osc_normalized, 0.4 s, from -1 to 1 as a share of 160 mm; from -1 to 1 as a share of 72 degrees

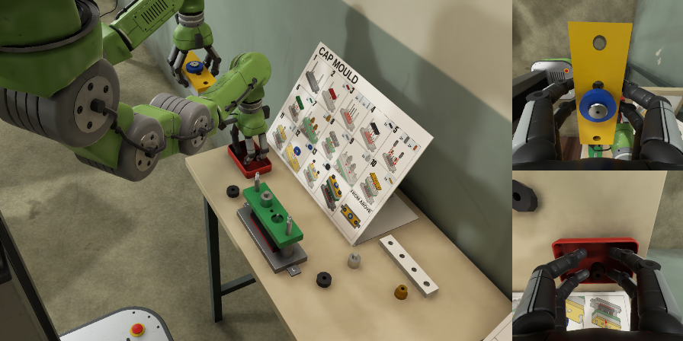R 526 121 26, 0 0 -100, 2 100 0, 30, tips 18 -23 146, 18 23 147, -18 22 146, -18 -22 147. L 462 294 183, 0 0 -100, 100 -3 0, 49, tips 18 33 146, 18 -32 146, -18 -32 146, -18 33 146. Base. Camera 35 -767 920, 37 63 -68, 87 -48 2

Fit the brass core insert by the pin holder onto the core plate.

[-0.004, -0.004, 0.149, 0.000, 0.000, 0.000, 0.56, 0.000, 0.006, -0.003, 0.000, -0.011, 0.000, 0.000, 0.000, 0.000, 0.000, 0.000, 0.000, 0.000, 0.000, 0.000, 0.000, 0.000, 0.000, 0.46, 0.000, 0.000, 0.000, 0.000, 0.000, 0.000, 0.000, 0.000, 0.000, 0.000, 0.000, 0.000, 0.000, 0.000, 0.000]
